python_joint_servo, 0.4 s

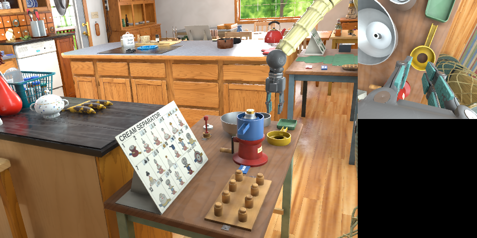R joints 157 36 14 132 -58 -46 136, 539 -274 165, 0 1 -100, -100 -2 0, 36. Torso joints 527. Base. Camera 206 1205 668, 47 -82 -34, -88 -48 -7
arm.servo_j([2.738, 0.629, 0.236, 2.300, -1.004, -0.808, 2.367])
arm.gripper.move(0.036)
torso.move(0.527)
base.move(0.000, 0.000, 0.000)

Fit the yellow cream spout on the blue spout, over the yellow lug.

arm.servo_j([2.710, 0.691, 0.064, 2.324, -1.174, -0.712, 2.362])
